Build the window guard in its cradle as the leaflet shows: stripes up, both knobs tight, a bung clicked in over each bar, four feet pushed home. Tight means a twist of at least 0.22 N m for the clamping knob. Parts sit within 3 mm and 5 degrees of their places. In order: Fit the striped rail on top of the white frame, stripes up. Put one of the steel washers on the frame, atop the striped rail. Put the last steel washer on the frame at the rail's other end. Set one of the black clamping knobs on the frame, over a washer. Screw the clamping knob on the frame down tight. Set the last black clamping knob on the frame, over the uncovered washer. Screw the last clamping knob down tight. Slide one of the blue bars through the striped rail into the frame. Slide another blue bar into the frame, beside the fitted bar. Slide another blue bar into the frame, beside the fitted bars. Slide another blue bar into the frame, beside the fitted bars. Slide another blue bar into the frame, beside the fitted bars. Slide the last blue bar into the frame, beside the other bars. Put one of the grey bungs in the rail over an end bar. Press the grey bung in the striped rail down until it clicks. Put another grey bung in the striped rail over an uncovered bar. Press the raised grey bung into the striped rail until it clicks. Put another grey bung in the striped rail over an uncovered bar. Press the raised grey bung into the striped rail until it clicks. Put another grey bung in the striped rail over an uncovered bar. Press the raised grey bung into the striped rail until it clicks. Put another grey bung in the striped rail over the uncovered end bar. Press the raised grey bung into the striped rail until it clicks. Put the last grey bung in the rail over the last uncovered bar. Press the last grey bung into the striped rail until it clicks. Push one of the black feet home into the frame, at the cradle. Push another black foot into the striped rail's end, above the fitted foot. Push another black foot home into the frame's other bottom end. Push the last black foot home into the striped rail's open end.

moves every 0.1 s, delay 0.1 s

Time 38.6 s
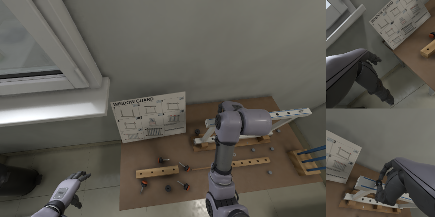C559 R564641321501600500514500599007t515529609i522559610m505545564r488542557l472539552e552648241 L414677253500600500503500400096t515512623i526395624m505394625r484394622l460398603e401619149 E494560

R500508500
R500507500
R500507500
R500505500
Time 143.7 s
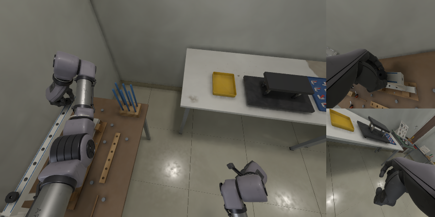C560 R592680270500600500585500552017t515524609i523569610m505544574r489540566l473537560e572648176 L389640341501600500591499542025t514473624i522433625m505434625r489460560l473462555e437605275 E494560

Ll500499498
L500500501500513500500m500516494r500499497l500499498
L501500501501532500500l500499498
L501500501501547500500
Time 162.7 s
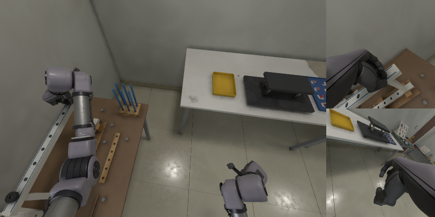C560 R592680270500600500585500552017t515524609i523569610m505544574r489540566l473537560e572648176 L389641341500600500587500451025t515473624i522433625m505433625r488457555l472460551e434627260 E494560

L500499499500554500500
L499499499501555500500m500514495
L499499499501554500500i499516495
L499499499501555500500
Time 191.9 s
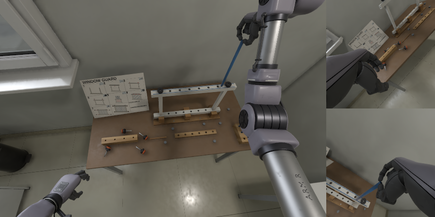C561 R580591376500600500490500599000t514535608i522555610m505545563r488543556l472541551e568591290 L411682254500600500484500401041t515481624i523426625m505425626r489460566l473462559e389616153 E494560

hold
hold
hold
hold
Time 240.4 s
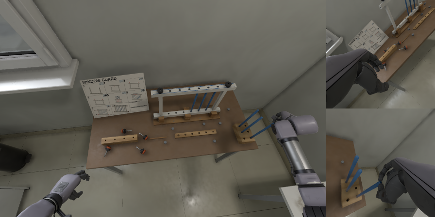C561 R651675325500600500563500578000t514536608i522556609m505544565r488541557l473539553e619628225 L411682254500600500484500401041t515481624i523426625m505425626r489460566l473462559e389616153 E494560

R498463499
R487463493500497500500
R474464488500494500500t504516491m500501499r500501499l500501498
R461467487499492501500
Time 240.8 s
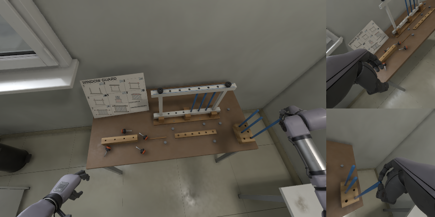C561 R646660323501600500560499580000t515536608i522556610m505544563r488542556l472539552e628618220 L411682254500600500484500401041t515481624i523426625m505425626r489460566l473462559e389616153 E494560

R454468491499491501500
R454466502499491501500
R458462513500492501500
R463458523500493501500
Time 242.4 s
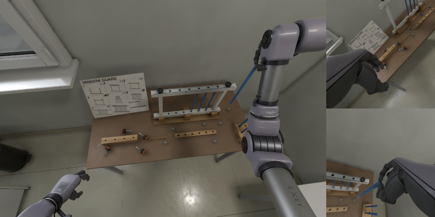C561 R590599356500600500530500596000t514536608i522556610m505545563r488543556l472540551e571609282 L411682254500600500484500401041t515481624i523426625m505425626r489460566l473462559e389616153 E494560

R454469522500496499500
R452471520501496500500
R450474519501496500500
R448480516500496500500
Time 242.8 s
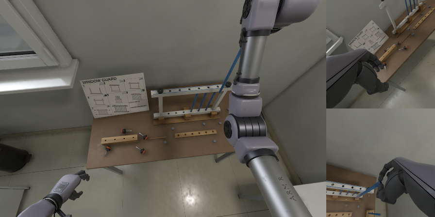C561 R571587365500600500524500597000t515536608i522556610m505545563r488543556l472540551e555596289 L411682254500600500484500401041t515481624i523426625m505425626r489460566l473462559e389616153 E494560

R446485515500496500500
R447493512
R451502510501497500500
R463513506
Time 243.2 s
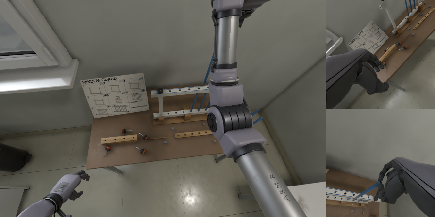C561 R550582371500600500520500598000t515536608i522556610m505545563r488543556l472540551e540588289 L411682254500600500484500401041t515481624i523426625m505425626r489460566l473462559e389616153 E494560

R472521504500498500500
R484522502500498501500
R492519501
R498511500
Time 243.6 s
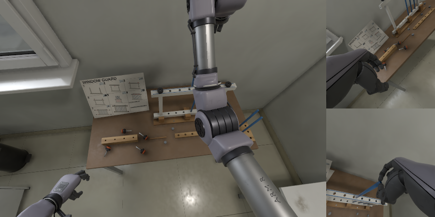C561 R539589372500600500516500599000t515536608i522556610m505545563r488543556l472540551e536593287 L411682254500600500484500401041t515481624i523426625m505425626r489460566l473462559e389616153 E494560

R500504500
hold
hold
hold
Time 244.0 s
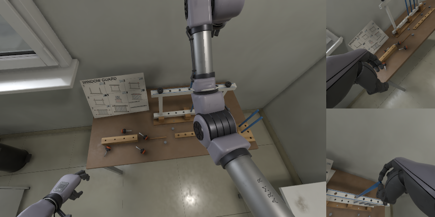C561 R539592372500600500516500599000t515536608i522556610m505545563r488543556l472540551e536594286 L411682254500600500484500401041t515481624i523426625m505425626r489460566l473462559e389616153 E494560

hold
hold
hold
hold
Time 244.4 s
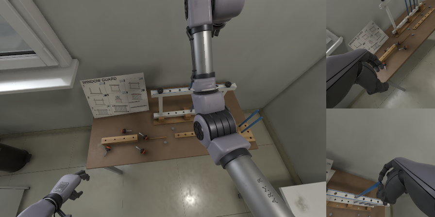C561 R539592372500600500516500599000t515536608i522556610m505545563r488543556l472540551e536594286 L411682254500600500484500401041t515481624i523426625m505425626r489460566l473462559e389616153 E494560

R499502501
R498505501
R497507501
R498507501
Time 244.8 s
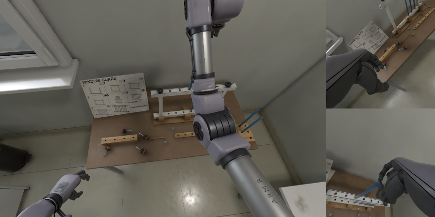C561 R539593373500600500516500599000t515536608i522556610m505545563r488543556l472540551e535595286 L411682254500600500484500401041t515481624i523426625m505425626r489460566l473462559e389616153 E494560

R499507501t505516491i499485489
R500507500
R500505500
hold
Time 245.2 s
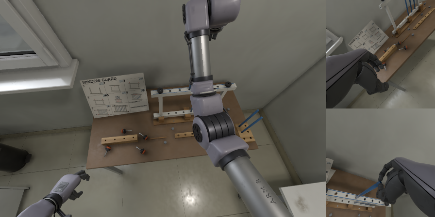C561 R538596373500600500516500599000t515536608i522556610m505545563r488543556l472540551e535597285 L411682254500600500484500401041t515481624i523426625m505425626r489460566l473462559e389616153 E494560

hold
hold
hold
R502508500
R504518499500500501500
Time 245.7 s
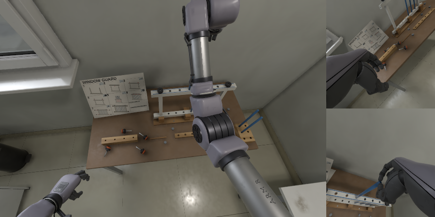C561 R539598373500600500516500599000t515536608i522556610m505545563r488543556l472540551e535597285 L411682254500600500484500401041t515481624i523426625m505425626r489460566l473462559e389616153 E494560

R503533499
R501542500500500501500
R500551500
R500553500
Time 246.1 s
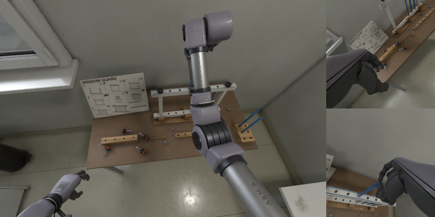C561 R539616373498600500516500599000t515536608i522556610m505545563r488543556l472540551e536608281 L411682254500600500484500401041t515481624i523426625m505425626r489460566l473462559e389616153 E494560

R500555500
R500557500
R500555500
R500555500
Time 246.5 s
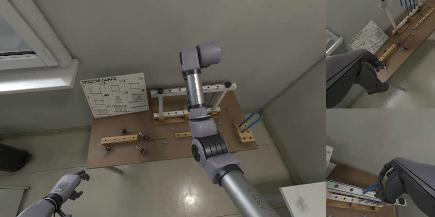C561 R539635373499600500516501599000t515536608i522556610m505545563r488543556l472540551e537618275 L411682254500600500484500401041t515481624i523426625m505425626r489460566l473462559e389616153 E494560

R500554500
R500550499
R500539500
R500527500
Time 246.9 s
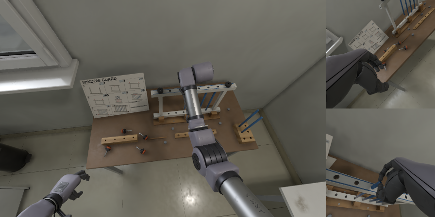C561 R539656373499600499516501599000t515536608i522556610m505545563r488543556l472540551e539625270 L411682254500600500484500401041t515481624i523426625m505425626r489460566l473462559e389616153 E494560

R500513501
R500504500
hold
hold
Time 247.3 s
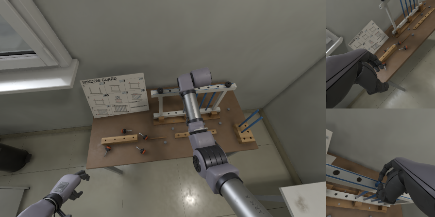C561 R539659373499600500516500599000t515536608i522556610m505545563r488543556l472540551e539626269 L411682254500600500484500401041t515481624i523426625m505425626r489460566l473462559e389616153 E494560

hold
R500502500
R501505500
R501506500
R501506500
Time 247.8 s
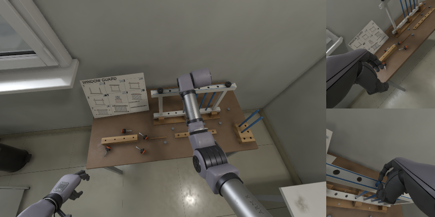C561 R540660373499600500516500599000t515536608i522556610m505545563r488543556l472540551e539626269 L411682254500600500484500401041t515481624i523426625m505425626r489460566l473462559e389616153 E494560

R500505500
R500505500
R500503500
hold
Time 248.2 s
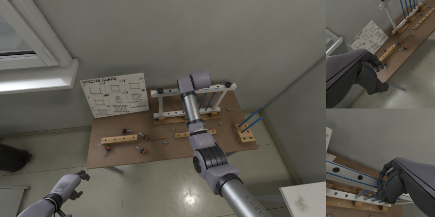C561 R540663373499600500516500599000t515536608i522556610m505545563r488543556l472540551e539626269 L411682254500600500484500401041t515481624i523426625m505425626r489460566l473462559e389616153 E494560

hold
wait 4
Rt502508496i499492495
Rt499500500i500499500
Rt500499500i500501500
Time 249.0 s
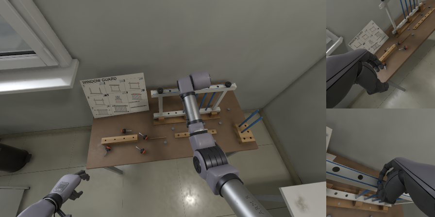C561 R540663373498600500516500599000t515535609i522556610m505545563r488543556l472540551e539626269 L411682254500600500484500401041t515481624i523426625m505425626r489460566l473462559e389616153 E494560

hold
Rt500498500i500503500m500500501r500500501l500500501
Rt500495500i500505500m500499505r500499505l500499504
Rt500497500m500499506r500497506l500499505
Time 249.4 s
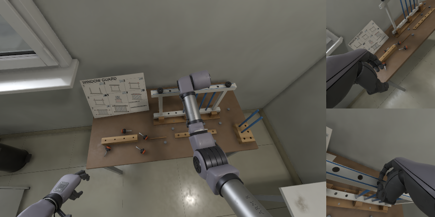C561 R540663373498600500516500599005t515532608i522560610m505544565r488542559l472539553e539626269 L411682254500600500484500401041t515481624i523426625m505425626r489460566l473462559e389616153 E494560

Rm500500506r500498507
Rm500500506r500499505l500499504
Rm500500505r500500504l500499504
R500494500l500499503
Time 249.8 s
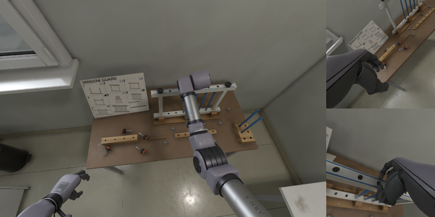C561 R540663373499600500516500599006t515531608i522561610m505544573r489540565l473538558e539626269 L411682254500600500484500401041t515481624i523426625m505425626r489460566l473462559e389616153 E494560

R500483500m500500502l500499502
R500475500
R500476500
R500483500
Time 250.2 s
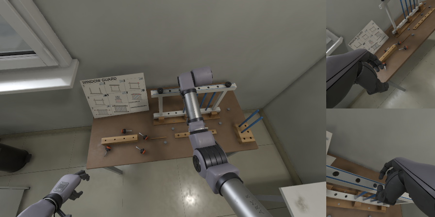C561 R540655373498600500516500599006t515531608i522561610m505544574r489540566l473537559e539625270 L411682254500600500484500401041t515481624i523426625m505425626r489460566l473462559e389616153 E494560

hold
hold
hold
hold
hold
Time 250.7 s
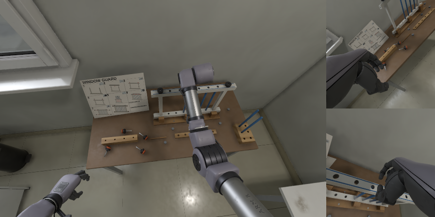C561 R540653373498600500516500599006t515531608i522561610m505544574r489540566l473537560e539624270 L411682254500600500484500401041t515481624i523426625m505425626r489460566l473462559e389616153 E494560

R513501496500502500500t500499500i500501500
R528502493500504500500
R544504489500506500500
R550504488500507500500
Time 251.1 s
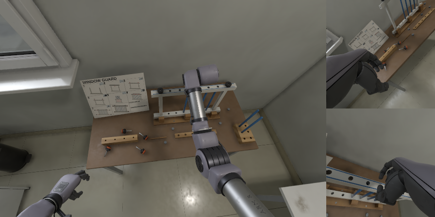C561 R550653370498600500521500598007t515531608i522562610m505544574r489540566l473537560e544628268 L411682254500600500484500401041t515481624i523426625m505425626r489460566l473462559e389616153 E494560

R553505487500508500500
R555505486500508500500t501500500
R555505485499508499500
R554505485499508499500
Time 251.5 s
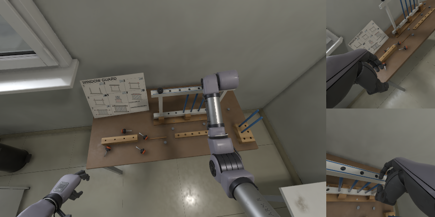C561 R572656364499600500532500595008t516531608i522562610m505544574r489540566l473537560e558634264 L411682254500600500484500401041t515481624i523426625m505425626r489460566l473462559e389616153 E494560

R553507485500508500500
R552510484500508500500
R552512484500508499500
R552513485500508499500
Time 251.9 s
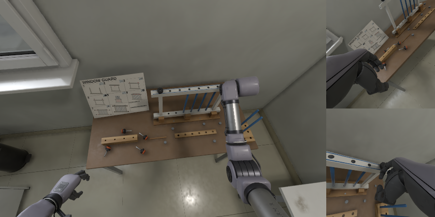C561 R593659358499600500542500591008t516531608i522562610m505544574r489540566l473537560e573637259 L411682254500600500484500401041t515481624i523426625m505425626r489460566l473462559e389616153 E494560

R553514485500509500500
R552513486500509500500
R552513487500508499500
R553513488500508499500
